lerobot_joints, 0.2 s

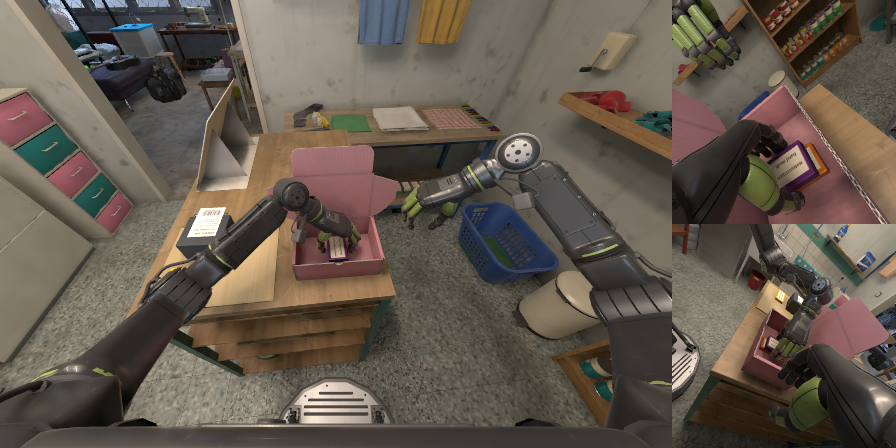R joints 52 49 -36 96 100 -87 -50, 463 -209 158, 1 9 -100, 7 99 9, 35, tips 15 21 124, 21 72 125, 4 72 125, -12 73 121, -27 75 109. L joints 48 17 -48 87 69 -79 -38, 476 -5 40, 0 0 -100, -7 100 0, 65, tips 15 -7 124, 21 -87 125, 4 -86 125, -13 -87 122, -28 -89 109. Torso joints 446. Base. Head 0 48. Camera 103 -2 563, 67 0 -75, 0 -100 0
{"right_j1.pos": 52.2, "right_j2.pos": 49.0, "right_j3.pos": -36.1, "right_j4.pos": 95.7, "right_j5.pos": 100.3, "right_j6.pos": -87.0, "right_j7.pos": -49.5, "right_grip.pos": 37, "right_thumb_x.pos": 15.2, "right_thumb_y.pos": 21.5, "right_thumb_z.pos": 124.1, "right_index_x.pos": 21.1, "right_index_y.pos": 71.6, "right_index_z.pos": 125.1, "right_middle_x.pos": 4.0, "right_middle_y.pos": 72.0, "right_middle_z.pos": 125.3, "right_ring_x.pos": -12.0, "right_ring_y.pos": 72.7, "right_ring_z.pos": 121.2, "right_little_x.pos": -27.1, "right_little_y.pos": 74.7, "right_little_z.pos": 109.5, "left_j1.pos": 48.1, "left_j2.pos": 16.8, "left_j3.pos": -48.1, "left_j4.pos": 86.5, "left_j5.pos": 68.5, "left_j6.pos": -79.0, "left_j7.pos": -37.8, "left_grip.pos": 68, "left_thumb_x.pos": 15.2, "left_thumb_y.pos": -6.6, "left_thumb_z.pos": 124.3, "left_index_x.pos": 21.1, "left_index_y.pos": -86.8, "left_index_z.pos": 125.4, "left_middle_x.pos": 4.0, "left_middle_y.pos": -86.4, "left_middle_z.pos": 125.4, "left_ring_x.pos": -13.0, "left_ring_y.pos": -86.9, "left_ring_z.pos": 121.9, "left_little_x.pos": -27.7, "left_little_y.pos": -88.6, "left_little_z.pos": 109.4, "t1.pos": 445.8, "forward.pos": 0.0, "left.pos": 0.0, "turn_left.pos": 0.0, "pan.pos": 0.0, "tilt.pos": 48.0}

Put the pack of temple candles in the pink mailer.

{"right_j1.pos": 52.2, "right_j2.pos": 49.0, "right_j3.pos": -36.1, "right_j4.pos": 95.7, "right_j5.pos": 100.3, "right_j6.pos": -87.0, "right_j7.pos": -49.5, "right_grip.pos": 36, "right_thumb_x.pos": 15.4, "right_thumb_y.pos": 21.4, "right_thumb_z.pos": 124.1, "right_index_x.pos": 21.1, "right_index_y.pos": 72.3, "right_index_z.pos": 125.4, "right_middle_x.pos": 3.8, "right_middle_y.pos": 72.3, "right_middle_z.pos": 125.5, "right_ring_x.pos": -12.0, "right_ring_y.pos": 73.2, "right_ring_z.pos": 121.6, "right_little_x.pos": -27.5, "right_little_y.pos": 74.9, "right_little_z.pos": 109.4, "left_j1.pos": 51.5, "left_j2.pos": 16.8, "left_j3.pos": -46.7, "left_j4.pos": 89.0, "left_j5.pos": 70.3, "left_j6.pos": -82.9, "left_j7.pos": -34.2, "left_grip.pos": 67, "left_thumb_x.pos": 15.2, "left_thumb_y.pos": -7.4, "left_thumb_z.pos": 124.3, "left_index_x.pos": 21.0, "left_index_y.pos": -87.3, "left_index_z.pos": 125.4, "left_middle_x.pos": 4.0, "left_middle_y.pos": -87.1, "left_middle_z.pos": 125.4, "left_ring_x.pos": -13.0, "left_ring_y.pos": -87.1, "left_ring_z.pos": 121.9, "left_little_x.pos": -27.6, "left_little_y.pos": -88.5, "left_little_z.pos": 109.6, "t1.pos": 445.9, "forward.pos": 0.0, "left.pos": 0.0, "turn_left.pos": 0.0, "pan.pos": 0.0, "tilt.pos": 48.0}
